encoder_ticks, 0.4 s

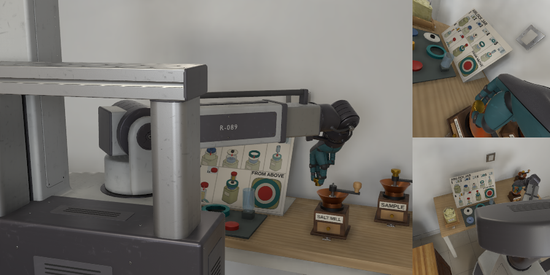R joints 48 88 89 36 -79 -77, 525 -357 171, 0 0 -100, 90 43 0, 20, tips 15 30 122, 24 64 123, 6 65 123, -8 28 64, -17 31 56. Torso joints 687. Base. Camera -942 -459 594, 94 28 -21, 29 -96 0
2589,3053,89,2457,1151,1169,20,15,30,122,24,64,123,6,65,123,-8,28,64,-17,31,56,687,0,0,2048

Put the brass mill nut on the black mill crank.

2599,3069,131,2456,1148,1186,5,17,46,117,23,56,121,6,59,120,-8,28,63,-16,30,58,687,0,0,2048
